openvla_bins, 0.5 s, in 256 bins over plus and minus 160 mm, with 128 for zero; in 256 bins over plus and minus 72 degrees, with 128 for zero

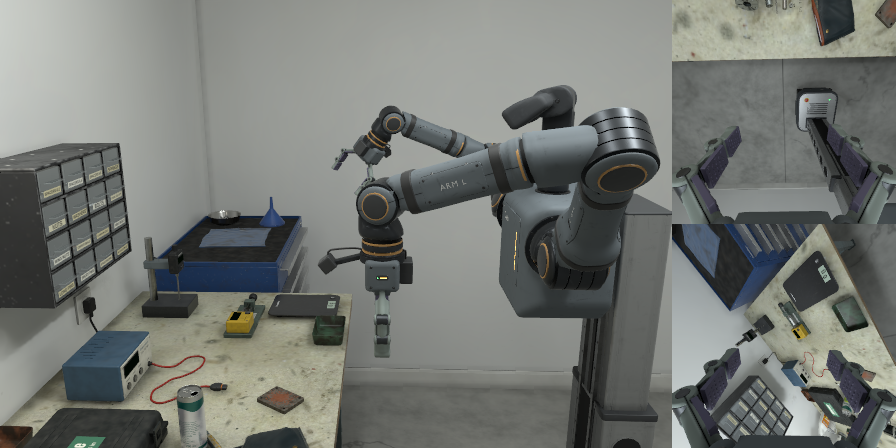R 28 -124 1728, -56 74 38, 57 67 -48, 106. L 74 187 946, 2 97 26, 7 -26 96, 106. Camera 767, -2 -97 -26

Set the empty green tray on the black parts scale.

96 195 127 62 185 153 255 128 128 128 128 128 128 255
